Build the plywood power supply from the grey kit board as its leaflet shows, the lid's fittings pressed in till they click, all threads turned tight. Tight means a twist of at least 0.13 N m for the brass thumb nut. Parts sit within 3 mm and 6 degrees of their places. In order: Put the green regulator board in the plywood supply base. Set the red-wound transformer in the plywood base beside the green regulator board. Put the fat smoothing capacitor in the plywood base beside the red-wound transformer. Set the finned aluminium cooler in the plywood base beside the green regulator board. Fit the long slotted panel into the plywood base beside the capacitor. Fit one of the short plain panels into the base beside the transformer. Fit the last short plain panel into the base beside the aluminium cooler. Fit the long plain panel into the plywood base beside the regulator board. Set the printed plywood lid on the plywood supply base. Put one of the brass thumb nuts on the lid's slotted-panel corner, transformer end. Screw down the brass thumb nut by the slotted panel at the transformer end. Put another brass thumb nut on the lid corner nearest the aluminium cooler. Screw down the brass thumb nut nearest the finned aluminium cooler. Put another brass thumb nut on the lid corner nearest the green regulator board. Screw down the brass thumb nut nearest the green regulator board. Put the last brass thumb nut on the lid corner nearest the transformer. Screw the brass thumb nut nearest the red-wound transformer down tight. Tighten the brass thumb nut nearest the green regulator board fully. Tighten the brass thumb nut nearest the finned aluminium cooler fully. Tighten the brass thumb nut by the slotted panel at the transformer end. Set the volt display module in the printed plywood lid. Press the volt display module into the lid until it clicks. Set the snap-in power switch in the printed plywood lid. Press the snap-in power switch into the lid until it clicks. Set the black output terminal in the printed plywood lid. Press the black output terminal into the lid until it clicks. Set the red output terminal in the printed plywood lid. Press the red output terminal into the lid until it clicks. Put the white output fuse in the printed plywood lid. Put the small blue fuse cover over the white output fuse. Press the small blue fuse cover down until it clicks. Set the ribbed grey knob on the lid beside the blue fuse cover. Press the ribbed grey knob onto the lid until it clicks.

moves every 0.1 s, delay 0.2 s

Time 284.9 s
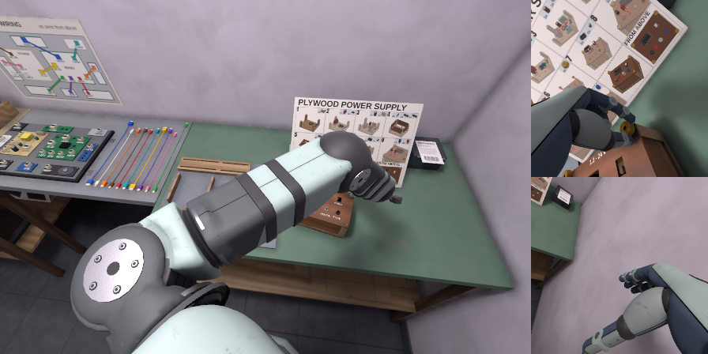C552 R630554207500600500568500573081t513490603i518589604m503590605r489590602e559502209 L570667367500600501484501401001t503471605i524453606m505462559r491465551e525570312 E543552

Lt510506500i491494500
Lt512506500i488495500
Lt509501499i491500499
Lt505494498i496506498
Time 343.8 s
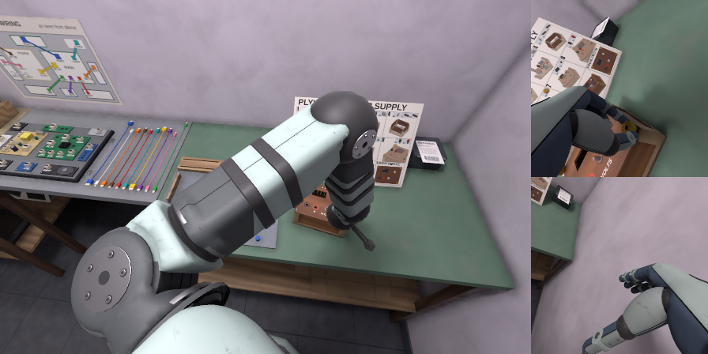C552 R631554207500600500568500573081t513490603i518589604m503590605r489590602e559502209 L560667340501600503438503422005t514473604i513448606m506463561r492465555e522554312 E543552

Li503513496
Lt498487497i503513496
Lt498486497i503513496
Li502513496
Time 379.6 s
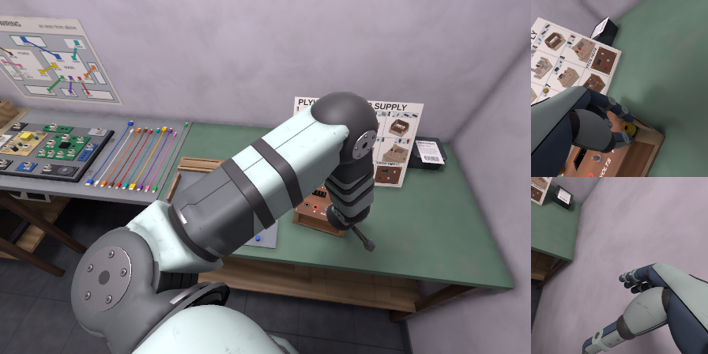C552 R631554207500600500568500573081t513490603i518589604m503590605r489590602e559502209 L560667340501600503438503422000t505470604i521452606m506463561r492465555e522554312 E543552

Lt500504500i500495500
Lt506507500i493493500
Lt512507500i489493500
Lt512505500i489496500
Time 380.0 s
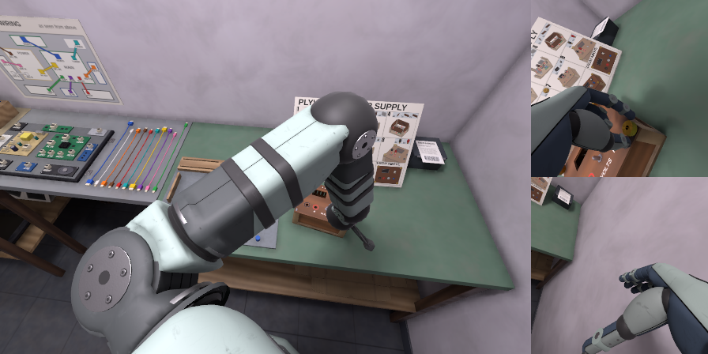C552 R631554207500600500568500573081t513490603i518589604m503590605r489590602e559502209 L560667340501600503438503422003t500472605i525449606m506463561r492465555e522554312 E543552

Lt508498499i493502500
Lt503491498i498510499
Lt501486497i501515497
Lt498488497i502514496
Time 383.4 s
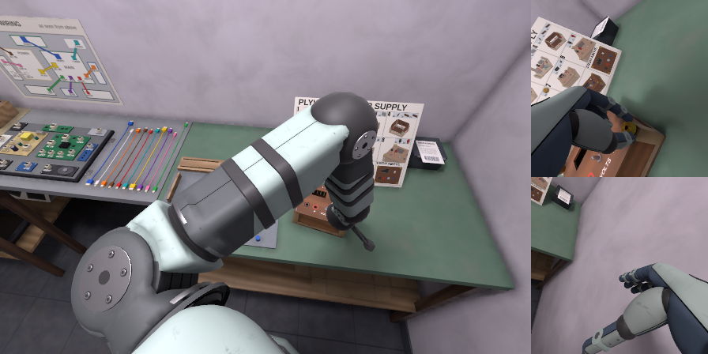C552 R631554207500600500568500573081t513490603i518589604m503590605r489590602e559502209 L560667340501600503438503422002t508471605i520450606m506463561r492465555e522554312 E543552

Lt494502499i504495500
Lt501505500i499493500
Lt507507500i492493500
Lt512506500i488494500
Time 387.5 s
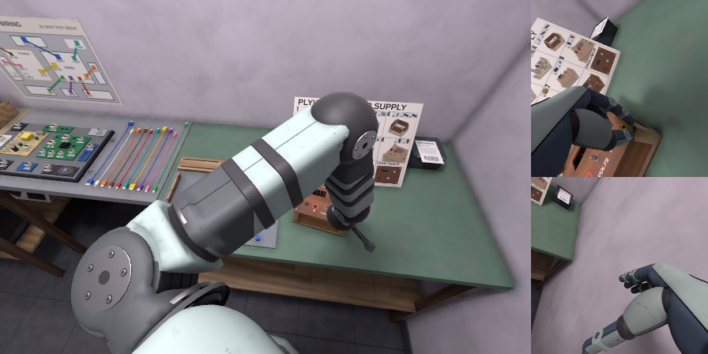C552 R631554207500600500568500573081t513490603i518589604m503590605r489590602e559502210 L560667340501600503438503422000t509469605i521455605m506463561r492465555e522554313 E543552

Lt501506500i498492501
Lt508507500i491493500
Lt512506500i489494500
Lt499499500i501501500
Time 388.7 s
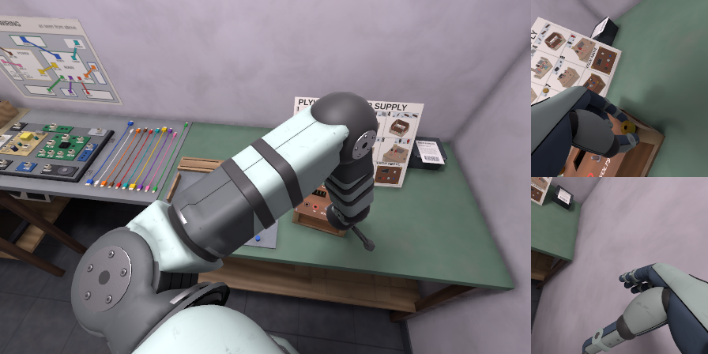C552 R631554207500600500568500573081t513490603i518589604m503590605r489590602e559502209 L560667340501600503438503422008t512475605i513444606m505464562r492466556e522554312 E543552

Lt500499499i500503499
Lt501494498i501507498m500500499r500500499
Lt501491497i502512497m500500497r500500497
Lt501490497
L498499500500505500500i501511497m500500497
L498499500500512500500m500500497r500500498
L498499500500521500500t501492497i501509497r500500498
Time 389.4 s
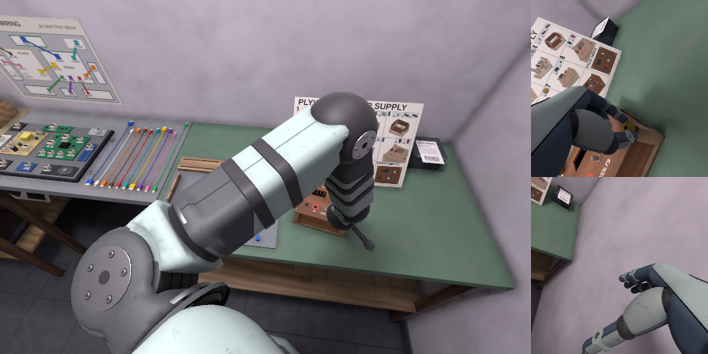C552 R631554207500600500568500573081t513490603i518589604m503590605r489590602e559502209 L560667340501600503438503422004t513472604i513446606m505464560r492466553e522554312 E543552

L497499500500529499500t500493498i501508498m500500497r500500498
L497499501499534499500t499492498r500500498
L497500501499536500500t498491497i501509497m500500497r500500498
L498500501500536500500i502510497r500500498
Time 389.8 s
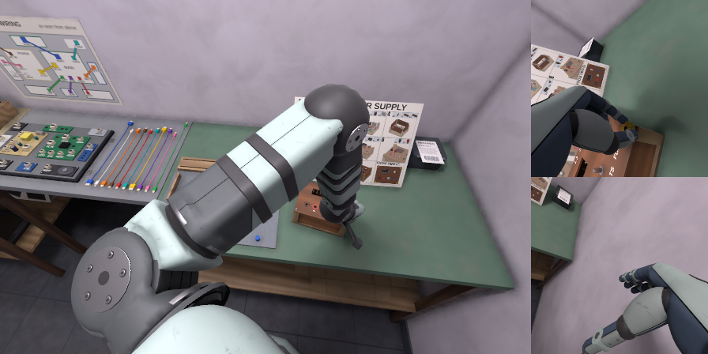C552 R630554207500600500568500573081t513490603i518589604m503590605r489590602e559502209 L560667340502600503418503442003t514471604i513447605m505463557r492466551e519553315 E543552

L498499501500536499500m500500498r500499498
L498499501499530499500i502511497m500499498
L498499501499521499500t496492497
L498499500500515500500
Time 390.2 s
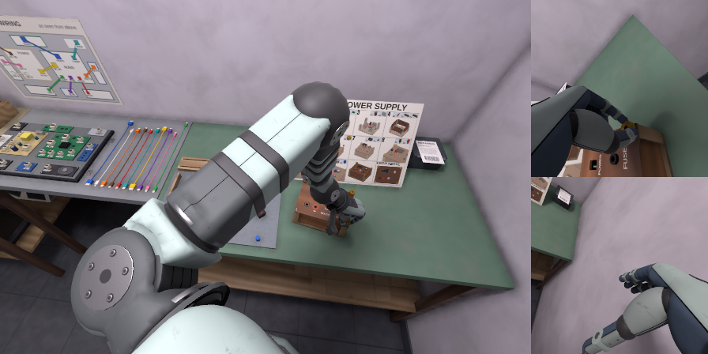C552 R631553207500600500568500573081t513490603i518589604m503590605r489590602e559502209 L560667340503600502401503490003t516471604i513446606m505463554r492466549e515557321 E543552

L498499501501512500500t495492497r500499499
L498500502500511500500
L499499502500511500500
L499499503500518500500
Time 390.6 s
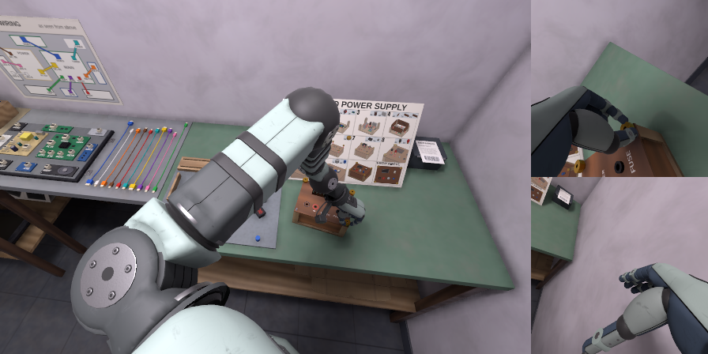C552 R631554207500600500568500573081t513490603i518589604m503590605r489590602e559502209 L559667340503600501401503516002t515470604i513447606m505462553r492465548e514560324 E543552

L499499503500527499500
L498499503500527499500
L498499503500520500500
L499499502500514500500t498497499i501508497r500499500
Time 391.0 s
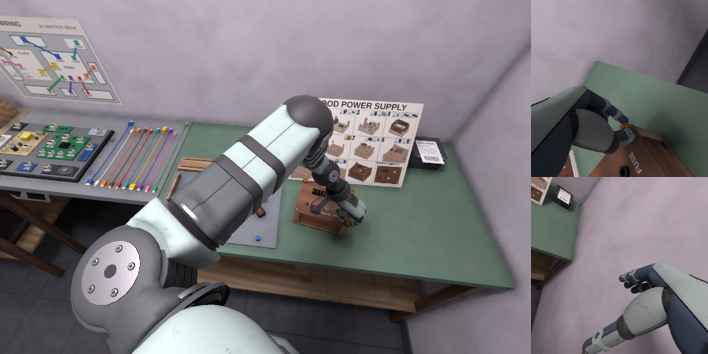C552 R631554207500600500568500573081t513490603i518589604m503590605r489590602e559502209 L559667340503600500409503542000t514468603i513449605m505462553r492464547e513565326 E543552

L499499502500511500500t501496499i500506498
L500499501500511500500i500503499
L500499501500511500500
L501499501500517500500t501497499
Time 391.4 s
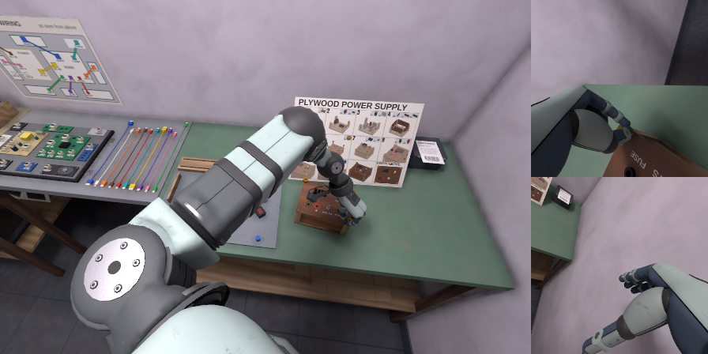C552 R631553207500600500568500573081t513490603i518589604m503590605r489590602e559502209 L559667341503600499423503563000t512465602i514455603m505462553r492464547e511572328 E543552

L501500500500526499500
L501499500500528499500e484545506
L500499502500523500500t500496499
L500498502500514500500
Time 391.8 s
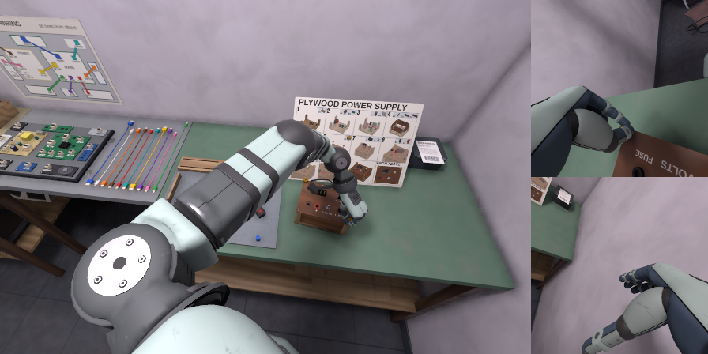C552 R631553207500600500568500573081t513490603i518589604m503590605r489590602e559502209 L559667341503600498443503582000t514465602i514455603m505462553r492464547e508582330 E543552

hold
L500499499500501500500i501505498
Lt498506502i499495501m500501510r500503508
Lt498502502
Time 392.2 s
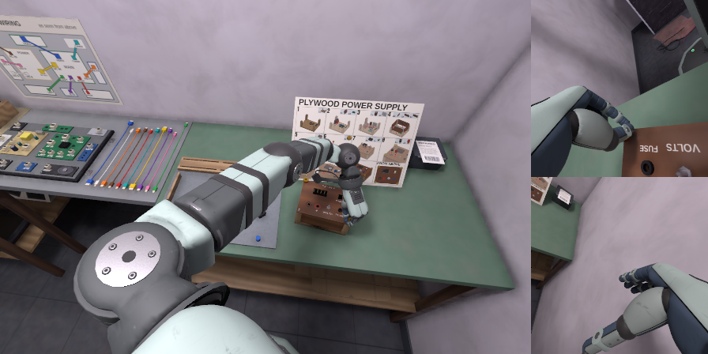C552 R631553207500600500568500573081t513490603i518589604m503590605r489590602e559502209 L559667341502600498464503593000t514463602i514454604m505462553r492463547e505593329 E543552

Lt498512502i499493501
Lt498516501i499492501m500500502
Lt498520500i499492501m500500501
Lt500510500
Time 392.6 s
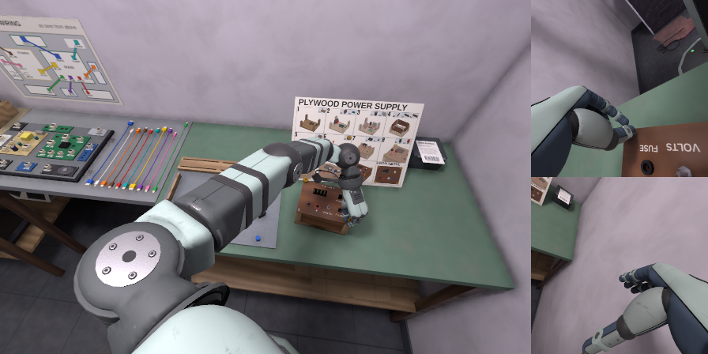C552 R631553207500600500568500573081t513490603i518589604m503590605r489590602e559502209 L559667342502600497464503593000t514467604i513449605m505464562r492467555e505593329 E543552

Lt500503500
Lt500498500
L498498499t500498500i500499500
L499496499
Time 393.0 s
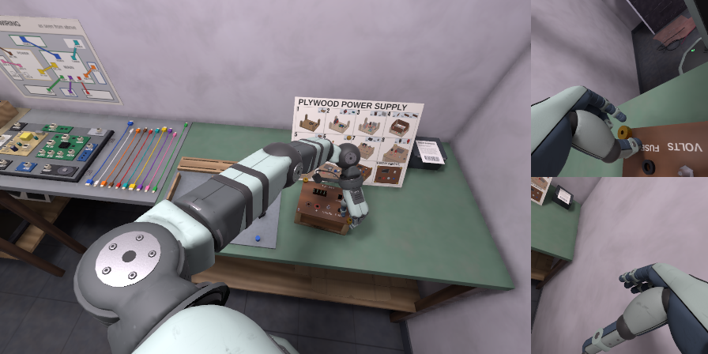C552 R631553207500600500568500573081t513490603i518589604m503590605r489590602e559502209 L559667341502600497463503593017t512482604i512441606m505464563r492466555e505593329 E543552

L498491499
L496484499500498500500
L488483500500494500500
L476487504500489500500e502457505
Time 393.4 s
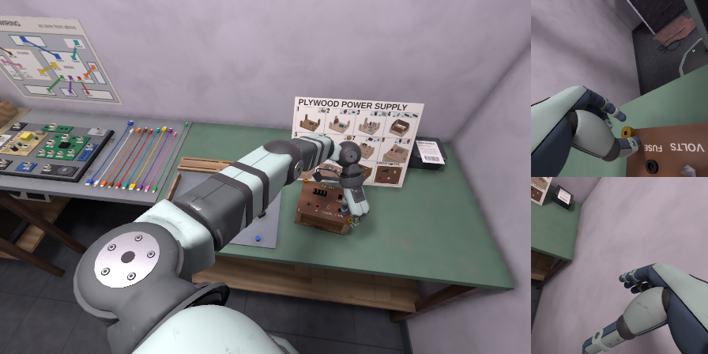C552 R631553207500600500568500573081t513490603i518589604m503590605r489590602e559502209 L559665341502600497463503593016t512481604i512441606m505464563r492466555e505591330 E543552

L467491508500484500500
L457494512501478500500
L445498516500472501500
L438499519500468501500
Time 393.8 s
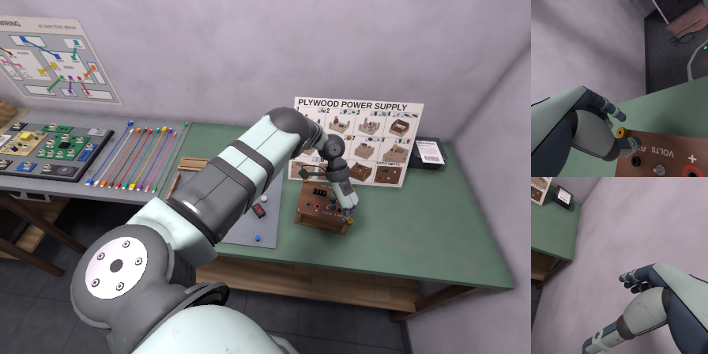C552 R630553207500600500568500573081t513490603i518589604m503590605r489590602e559502209 L549660344503600498446503584016t512481604i512441606m505464563r492466555e506574331 E543552

L437500518500468501500
L439500518500469501500
L442500517500470501500
L444500517500470501500
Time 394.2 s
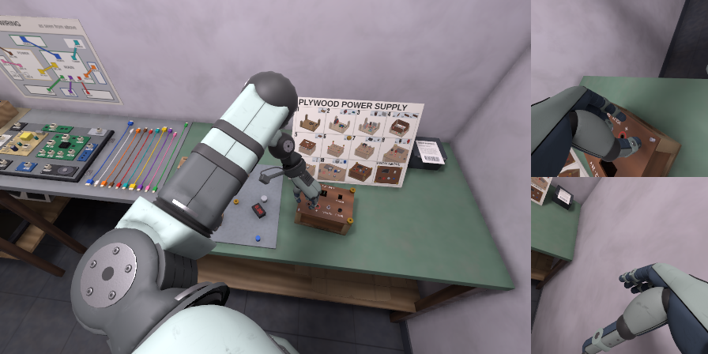C552 R631553207500600500568500573081t513490603i518589604m503590605r489590602e559502209 L524659352502600500414502552016t512481604i512441606m505464563r492466555e500560334 E543552

L441500517500469501500
L440499518499468501500
L440499518499469501500
L442499518500470501500
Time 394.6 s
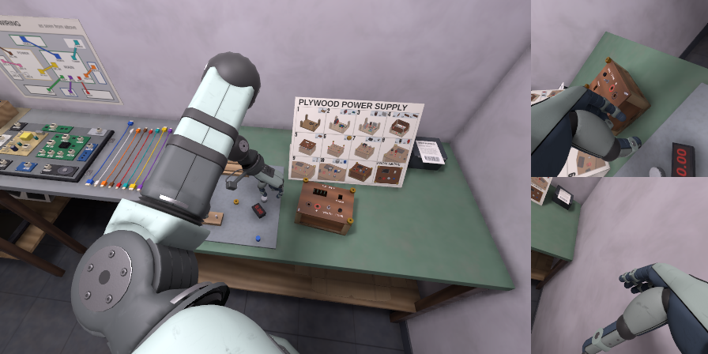C552 R631553207500600500568500573081t513490603i518589604m503590605r489590602e559502209 L500660359501600500400501509016t512481604i512441606m505464563r492466555e485555339 E543552

L445499517500471501500
L459500513500478501500
L476500507500487501500
L490499502500495501500
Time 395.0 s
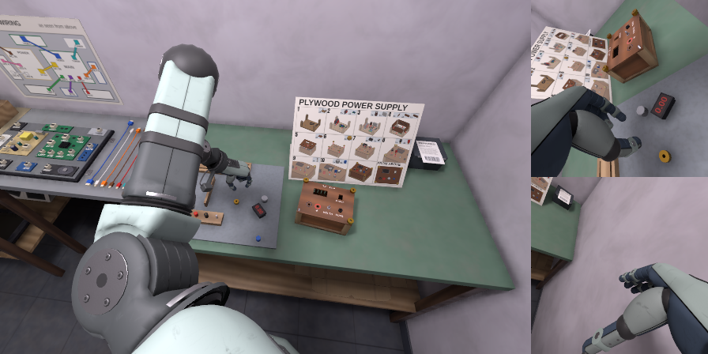C552 R631553207500600500568500573081t513490603i518589604m503590605r489590602e560502209 L476660367501600500406500466016t512481604i512441606m505464563r492466555e469554342 E543552

hold
hold
hold
hold
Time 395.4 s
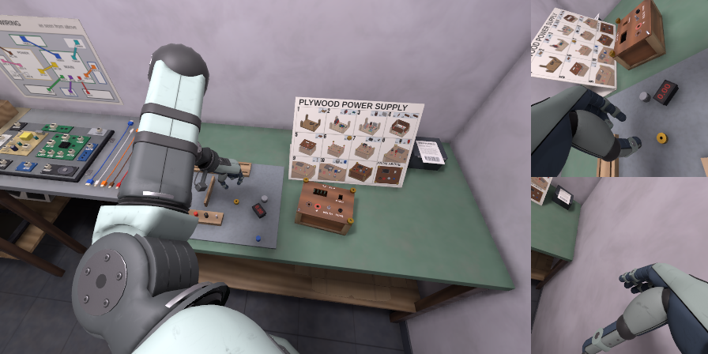C552 R631553207500600500568500573081t513490603i518589604m503590605r489590602e560502209 L472660368500600499409500459016t512481604i512441606m505464563r492466555e465554342 E543552

hold
hold
L501499498
hold
L501499499
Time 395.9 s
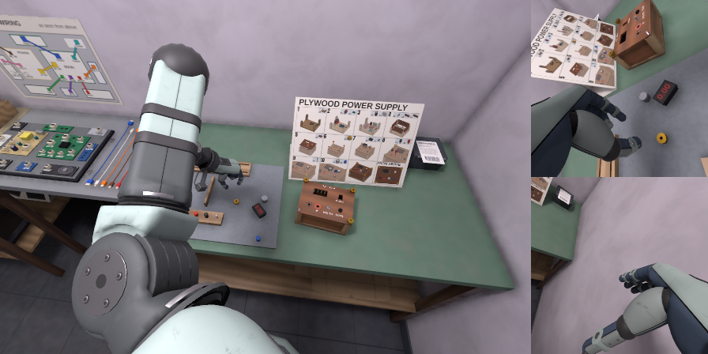C552 R631553207500600500568500573081t513490603i518589604m503590605r489590602e560503209 L472660368500600499409500459016t512481604i512441606m505464563r492466555e465554342 E543552

hold
hold
L500505499
L500512500
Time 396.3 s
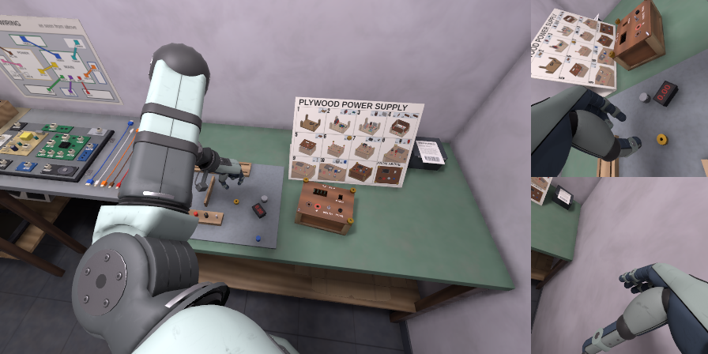C552 R631553207500600500568500573081t513490603i518589604m503590605r489590602e560502209 L473660368500600499409500459016t512481604i512441606m505464563r492466555e465554342 E543552

L499524501
L499533502501499499500
L499535501
L499531500
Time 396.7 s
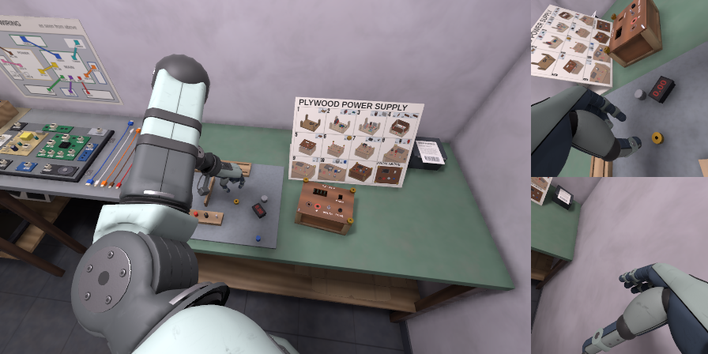C552 R631553207500600500568500573081t513490603i518589604m503590605r489590602e560502209 L473667368500600499409500459016t512481604i512441606m505464563r492466555e464558343 E543552

L499528499
L500526499
L500519499
L500511499
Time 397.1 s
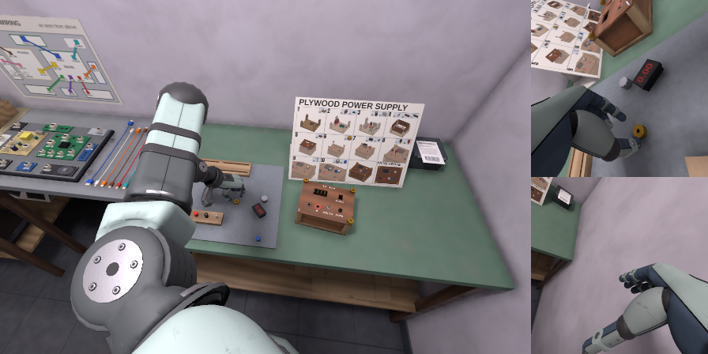C552 R631553207500600500568500573081t513490603i518589604m503590605r489590602e560502209 L472680369501600500409501459016t512481604i512441606m505464563r492466555e461571344 E543552

L500504499
hold
L500499498
hold
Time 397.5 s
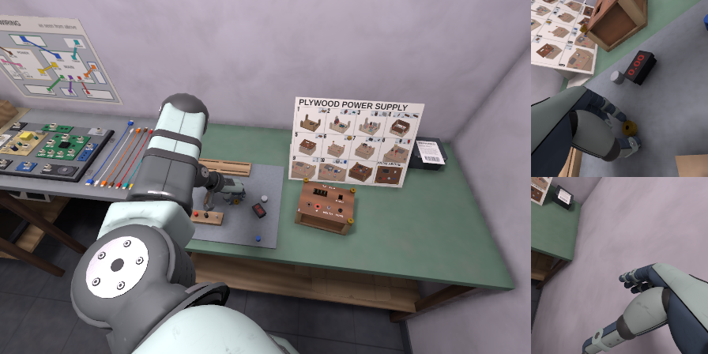C552 R631553207500600500568500573081t513490603i518589604m503590605r489590602e560502209 L472685369501600500409501459016t512481604i512441606m505464563r492466555e460577344 E543552

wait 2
Lt500497500i500505500
Lt500495500i500507500
hold
Lt500496500i501507499
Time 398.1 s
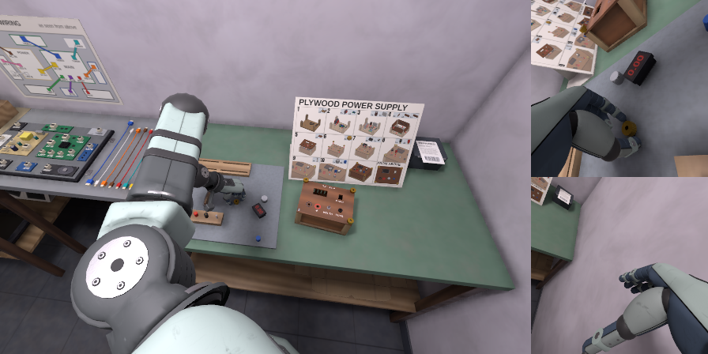C552 R631553207500600500568500573081t513490603i518589604m503590605r489590602e560502209 L472685369500600500409501459015t512481604i512441606m505464563r492466555e460577344 E543552

Lt500496500i501507500
Li501506500
Lt500498499i500503499
Lt501493498i501506497m500500498r500500499
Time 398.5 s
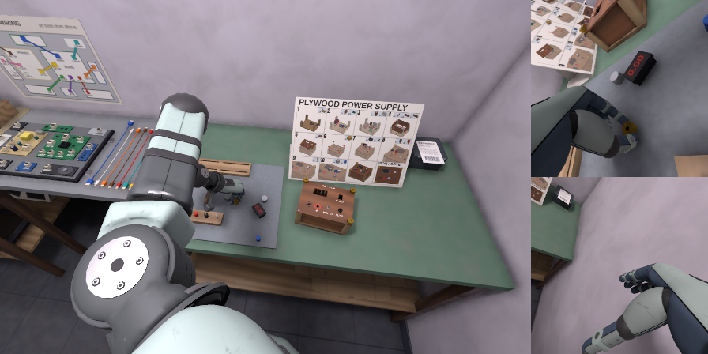C552 R631553207500600500568500573081t513490603i518589604m503590605r489590602e560502209 L473685369500600500409501459007t513476605i513449606m505464563r492466555e460577345 E543552

Lt501490497i501509496m500500497r500500497
hold
Lt501489497i502509497m500500497
L500497499m500500497r500500498
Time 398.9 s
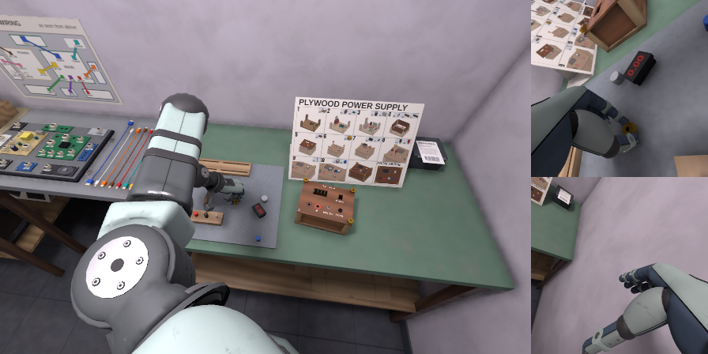C552 R631553207500600500568500573081t513490603i518589604m503590605r489590602e560502209 L473685369500600500409501459006t513476604i513451605m505464561r492466554e460577345 E543552

L500491499r500500498
L500482499m500500497r500500498
L501469499
L501453499i501510497m500500497r500499498
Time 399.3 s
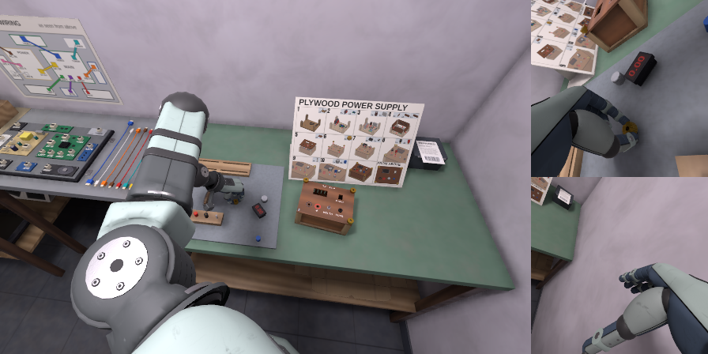C552 R631553207500600500568500573081t513490603i518589604m503590605r489590602e560502209 L472684369500600500409500459005t513475604i514450605m505463558r492466551e461575344 E543552

L507450497500495500500
L517462493500487500500
L527477489500479501500t501490498m500499498r500499498e531468490
L536490487500472501500
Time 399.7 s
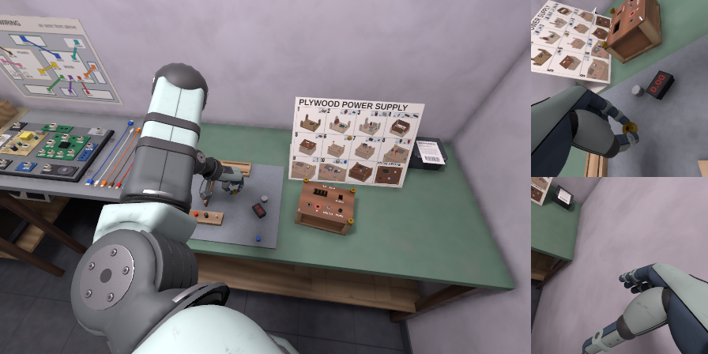C552 R631553207500600500568500573081t513490603i518589604m503590605r489590602e560502209 L474667368501600500410501456005t513475604i514450606m505463555r492466549e464560343 E543552

L541497485500469501500
L541499484500469500500
L538499485500470500500
L535499486501472500500
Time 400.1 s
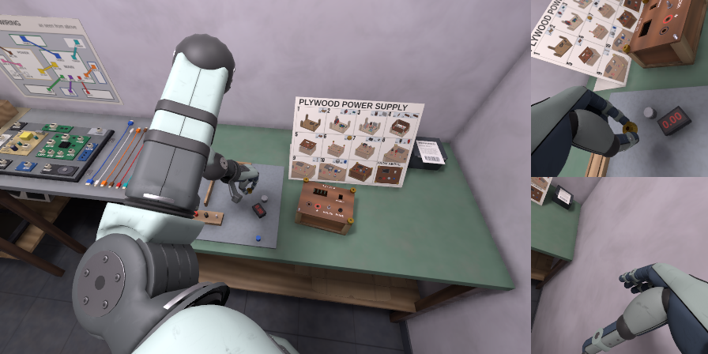C552 R631553207500600500568500573081t513490603i518589604m503590605r489590602e560502209 L488661364500600500433500426006t513475604i514450606m505462553r492465547e479548339 E543552

L533499487501473500500
L535499488501472500500
L536499489501470501500
L536499489501469501500
